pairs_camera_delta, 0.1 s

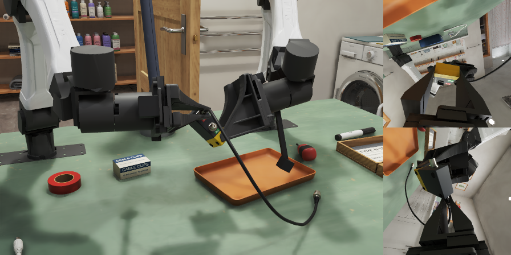R 20 -24 627, 98 -4 20, -7 -99 10, 10. L 53 19 671, -91 28 -29, 27 -13 -95, 50. Camera 384, 1 -94 -35

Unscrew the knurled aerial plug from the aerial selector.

R: position x=-1 y=-8 z=-1 rotation rx=-0.5 ry=-0.1 rz=-2.0 grip=-10 | L: position x=-2 y=-6 z=-3 rotation rx=-1.3 ry=+0.2 rz=+1.7 grip=-10
